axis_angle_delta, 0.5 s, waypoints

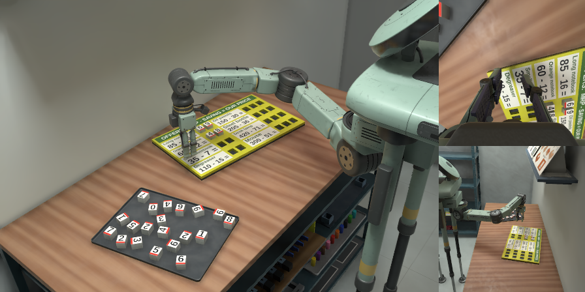R 772 149 100, 0 0 -100, 91 -42 0, 40. Base. Camera -209 1060 1025, 55 -61 -57, -75 -65 -4

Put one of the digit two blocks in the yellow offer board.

position: -4.9 19.8 -0.1; rotation: 0.01 0.02 -1.00 14.1
base: 0.0 0.0 0.0
